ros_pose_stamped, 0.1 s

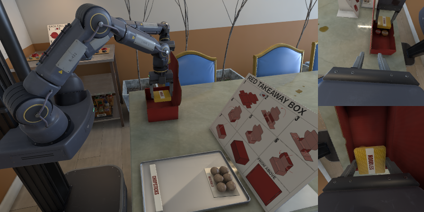R 529 57 125, 0 0 -100, 100 -1 0, 85. L 609 323 212, -3 -72 -69, -100 2 1, 40. Base. Camera 421 -770 571, 9 85 -52, 99 -14 -5
right_pose: {position: {x: 0.5292, y: 0.0566, z: 0.1247}, orientation: {x: -0.710, y: -0.705, z: 0.000, w: 0.003}}
right_gripper: {position: 0.0847}
left_pose: {position: {x: 0.6093, y: 0.3228, z: 0.2116}, orientation: {x: 0.645, y: -0.656, z: 0.270, w: 0.286}}
left_gripper: {position: 0.0404}
base: {forward: 0.0000, left: 0.0000, turn_left: 0.000}

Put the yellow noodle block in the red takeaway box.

right_pose: {position: {x: 0.5291, y: 0.1170, z: 0.1238}, orientation: {x: -0.713, y: -0.702, z: -0.003, w: 0.003}}
right_gripper: {position: 0.0818}
left_pose: {position: {x: 0.6092, y: 0.3226, z: 0.2116}, orientation: {x: 0.645, y: -0.656, z: 0.269, w: 0.285}}
